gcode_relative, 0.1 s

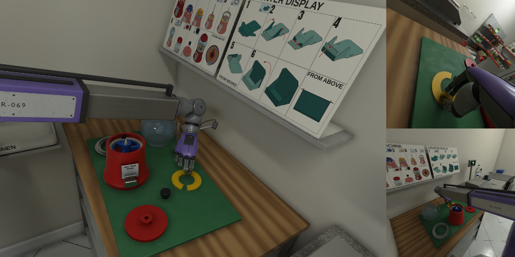R 726 -79 38, 0 1 -100, -63 -77 0, 12, tips 15 34 122, 24 63 122, 7 59 123, -8 31 79, -18 32 71. Base. Camera 295 -666 646, 51 70 -51, 84 -53 12

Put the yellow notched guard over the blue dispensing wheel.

G91 G1 X0.0 Y0.0 Z0.0 A0.0 B0.0 C0.0 S0.0
M100 (thumb) 0.9 8.9 -3.6
M100 (index) -1.1 -4.2 -1.1
M100 (middle) -1.0 -3.9 -0.8
M100 (ring) 0.9 -1.3 -2.6
M100 (little) 0.6 -0.7 -1.8
